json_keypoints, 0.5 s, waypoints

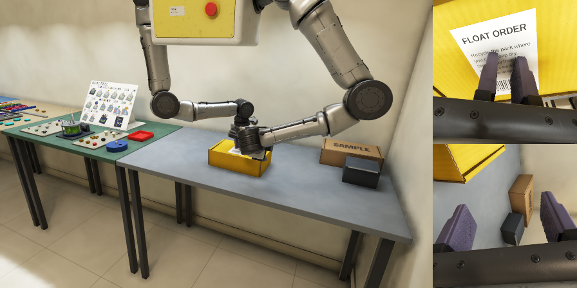R 93 -195 160, 91 -3 -41, 41 -1 91, 81. L 218 -62 89, 1 0 -100, -45 -89 -1, 20. Base. Camera -758 -396 503, 84 39 -37, 43 -90 2
{"right": {"points": [-16.8, -190.8, 208.5, 72.1, -194.3, 113.4, 113.4, -195.5, 205.9]}, "left": {"points": [216.8, -62.3, 208.6, 208.8, -79.8, 88.5, 226.8, -44.3, 88.7]}, "base": [0.0, 0.0, 0.000]}

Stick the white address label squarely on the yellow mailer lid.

{"right": {"points": [-16.3, -205.1, 213.3, 68.4, -208.1, 111.1, 116.5, -209.4, 214.2]}, "left": {"points": [200.1, -61.3, 217.8, 191.2, -78.6, 97.7, 209.2, -43.3, 97.8]}}
